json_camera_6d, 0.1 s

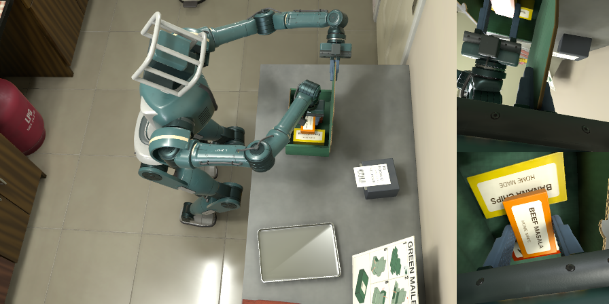R 303 -118 1948, 12 45 89, -98 -7 16, 52. L 381 -270 1862, -5 100 5, 99 6 -16, 2. Base. Camera 2591, -12 -44 -89
{"right": {"position": [0.303, -0.118, 1.948], "rotation": [-0.132, 0.892, -0.432, -0.984, -0.067, 0.163], "gripper": 0.052}, "left": {"position": [0.381, -0.270, 1.862], "rotation": [0.162, -0.038, 0.986, 0.985, 0.061, -0.159], "gripper": 0.002}, "base": [0.000, 0.000, 0.000]}

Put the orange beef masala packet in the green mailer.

{"right": {"position": [0.302, -0.117, 1.947], "rotation": [-0.124, 0.892, -0.434, -0.985, -0.059, 0.159], "gripper": 0.066}, "left": {"position": [0.381, -0.270, 1.862], "rotation": [0.160, -0.038, 0.986, 0.985, 0.064, -0.158], "gripper": 0.000}, "base": [0.000, 0.000, 0.000]}
